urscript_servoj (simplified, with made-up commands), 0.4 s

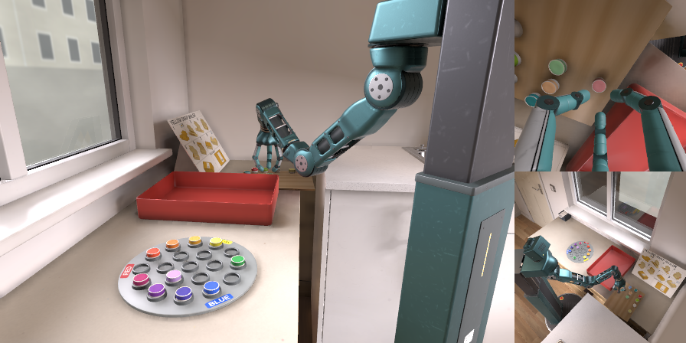R joints -4 41 91 -28 -101 -147, 598 -16 902, -1 1 -100, -74 67 1, 37, tips 0 -27 152, 23 13 153, -23 13 152. Torso joints 584. Base. Camera -394 735 1239, 79 -55 -27, -58 -82 -1
servoj([-0.0666, 0.7165, 1.5897, -0.4868, -1.7626, -2.5642])
rq_move(191)
set_thumb([0.000, -0.027, 0.152])
set_index([0.023, 0.013, 0.153])
set_middle([-0.023, 0.013, 0.152])
set_torso([0.584])
set_base([0.000, 0.000, 0.0000])

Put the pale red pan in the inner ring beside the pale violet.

servoj([-0.0568, 0.6654, 1.5503, -0.4880, -1.6755, -2.5138])
set_index([0.023, 0.014, 0.153])
set_base([0.000, 0.000, -0.0003])
